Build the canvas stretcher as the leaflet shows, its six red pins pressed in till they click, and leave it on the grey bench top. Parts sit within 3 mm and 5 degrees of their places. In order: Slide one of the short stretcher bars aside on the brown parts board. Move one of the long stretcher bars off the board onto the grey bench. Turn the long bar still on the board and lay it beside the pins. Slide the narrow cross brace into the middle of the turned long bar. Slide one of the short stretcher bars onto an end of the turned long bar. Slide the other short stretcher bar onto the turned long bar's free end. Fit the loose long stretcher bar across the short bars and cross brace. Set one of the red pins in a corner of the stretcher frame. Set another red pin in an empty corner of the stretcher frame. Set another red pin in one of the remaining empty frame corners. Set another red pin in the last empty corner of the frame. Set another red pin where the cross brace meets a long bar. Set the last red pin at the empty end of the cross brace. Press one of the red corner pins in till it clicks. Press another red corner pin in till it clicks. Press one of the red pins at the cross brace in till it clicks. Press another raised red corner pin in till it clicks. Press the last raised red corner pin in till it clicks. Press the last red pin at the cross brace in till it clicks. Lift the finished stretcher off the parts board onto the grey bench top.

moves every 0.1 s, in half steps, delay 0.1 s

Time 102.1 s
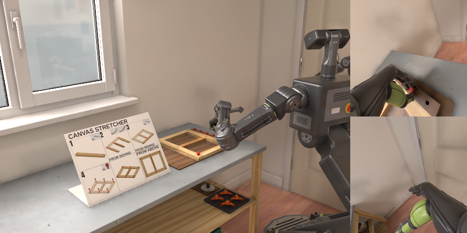C519 R710620749421561503518520596096t515488623i521606624m504606625r487607622l472604602e779645688 L557683686499600500520500402011t515469624i524443626m506443625r490460566l479461559e552649589

L501488498m500506499
L498478499t500494499i499503499m500502499
L498470499t500491498m500502499r500500497l500499498
L502466494500502500500i499503499l501500497
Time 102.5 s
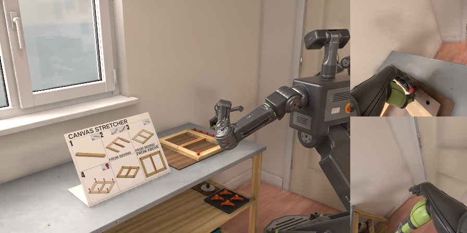C519 R710620749421561503518520596096t515488623i521606624m504606625r487607622l472604602e779645688 L557681686500600500520500402011t515470625i524441626m506446626r490460566l479461559e552648589

L506470483500506500500t500492498i500504499m500504498
L509478465500514500500t501491497i499505498m500506497r500500497l501499498
L514486446500522500500t501490497i499506498l500500498
L517490434500526500500r500500497l500500498
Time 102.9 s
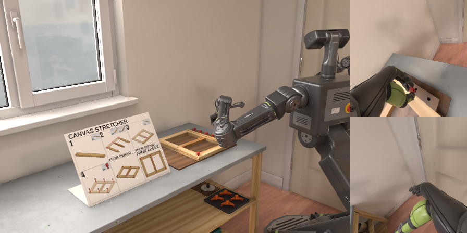C519 R710620749421561503518520596096t515488623i521606624m504606625r487607622l472604602e779645688 L559674681499600500513500401008t515467624i524443625m506445626r491460562l479460556e549639581

L519502439500524500500r500500497l500500498e498426431
L517516449500522500500l500499498e518488447
L511524466498516499500r499499497l500499498e525534467
L503520482e517528483
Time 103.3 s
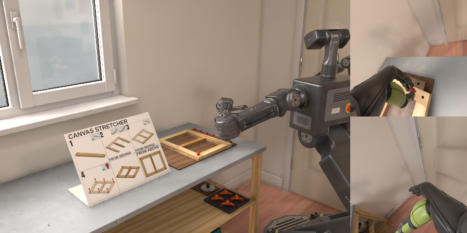C519 R710620748420561503518520596096t515488623i521606624m504606625r487607622l472604602e779645688 L563675670498600500496500400008t515467624i524443625m507446626r491460559l479460554e550632571

L500510496e505508493
Lr500499499l500499499
hold
hold
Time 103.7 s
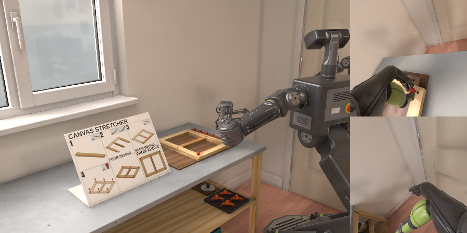C519 R710620749421561503518520596096t515488623i521606624m504606625r487607622l472604602e779645688 L563678668499600500494500400008t515467624i524443625m507446626r490459557l478459552e553635569

Lr500499499l500499499
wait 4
L500500500
hold
hold
hold
L501500498
L504500495
L505500493
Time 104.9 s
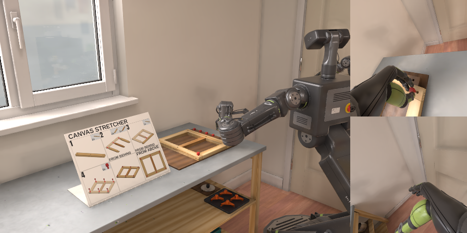C519 R710620749421561503518520596096t515488623i521606624m504606625r487607622l472604602e779645688 L563678667499600499494499400008t515467624i524443625m507446626r490458556l478458551e553635569

L504500495
hold
L501502498
L500504500
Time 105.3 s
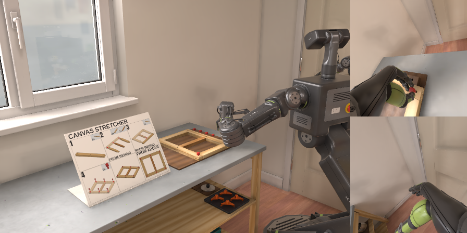C519 R710620749421561503518520596096t515488623i521606624m504606625r487607622l472604602e779645688 L564678666499600500494499400008t515467624i524443625m507446626r490458556l478458551e553636568

L500506500
L500508500
L500508500
hold
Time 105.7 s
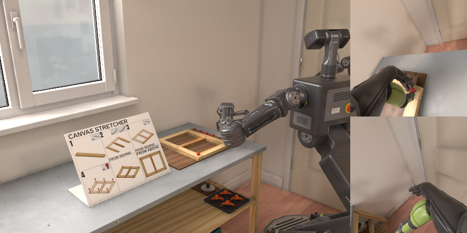C519 R710620749421561503518520596096t515488623i521606624m504606625r487607622l472604602e779645688 L564680666499600500494499400008t515467624i524443625m507446625r490458556l478458551e554637568

hold
L500508500t501487496m499507496r500499500
L500514500t501485496i499506498m499508496
L500516500
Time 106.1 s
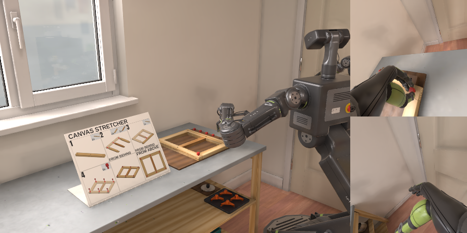C519 R710620749420561503518520596096t515488623i521606624m504606625r487607622l472604602e779645688 L564680666499600500494500400007t515467624i524443625m506446625r490457556l478458551e554637568

L498516499t501486496m500507497
hold
hold
L500504500
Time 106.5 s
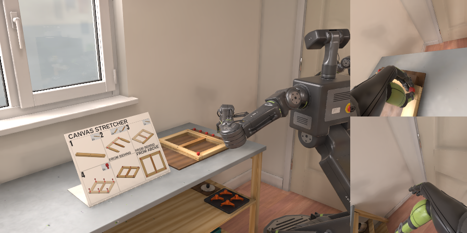C519 R711620748420561503518520596096t515488623i521606624m504606625r487607622l472604602e779645688 L564682666498600500494500400007t515467624i524443625m507446625r490457556l478458551e554638568

L500500500
L500500500
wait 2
Lt501493498i499503499m499504498
L500500500500498500500t500501500i500501500m500501500
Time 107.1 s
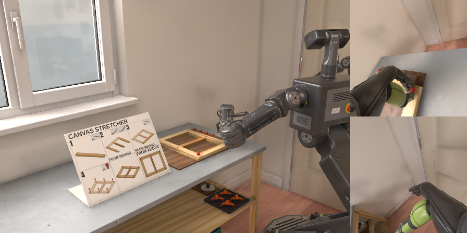C519 R710620749421561503518520596096t515488623i521606624m504606625r487607622l472604602e779645688 L564682666499600500494499400007t515467624i524443625m507446625r490457556l478458551e554638568

Lt500502500i500498500m500498500
L500500500500502500500t500504500i500496500m501496500
Lt500508500i500490500m500486500r500501502l500501501
Lt500508500m500485499r500500504l501502505
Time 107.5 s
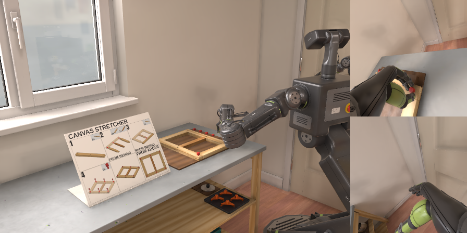C519 R710620749421561503518520596096t515488623i521606624m504606625r487607622l472604602e779645688 L564682666499600499493499400013t515470624i524440625m507443625r490457556l478458551e554638568

Lt500503500i500494500m499490499r500501504l500501503
L497498501t500499500m499498500r500502506l501502506
L497490503r500502505
L495478509r500501504
